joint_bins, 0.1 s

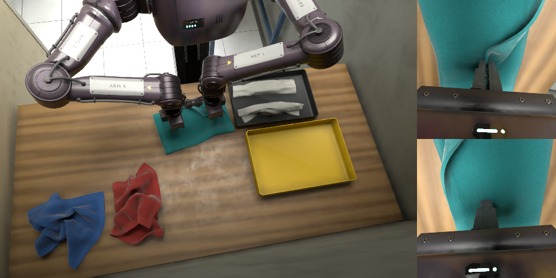R joints 91 44 -113 130 -72 -14 81, 312 -150 28, 0 0 -100, 100 5 0, 0. L joints 101 4 -117 116 -62 -2 112, 304 -12 30, 1 1 -100, -100 -5 -1, 3. Torso joints 704. Base. Camera 723 -164 1012, -31 11 -94, 25 97 3

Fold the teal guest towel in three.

128 128 128 128 128 128 128 0 129 129 129 130 127 129 129 0 128 128 128 128
